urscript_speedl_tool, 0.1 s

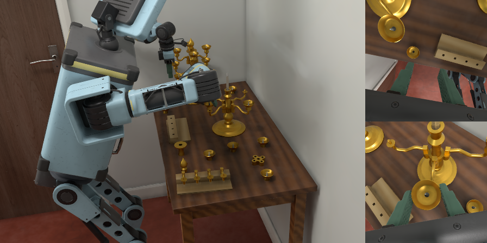R 46 868 1651, 28 80 53, 89 -1 -45, 49. L -125 823 1896, 0 100 0, 15 0 -99, 45. Base. Camera 1055, -4 50 87, 100 8 0

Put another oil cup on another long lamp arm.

speedl(in_tool([-0.006, 0.000, 0.006, 0.00, 0.00, 0.00]), a=5) # right
rq_move(165) # right
speedl(in_tool([0.000, 0.000, 0.000, 0.00, 0.00, 0.00]), a=5) # left
rq_move(152) # left
set_base([0.000, 0.000, 0.00])
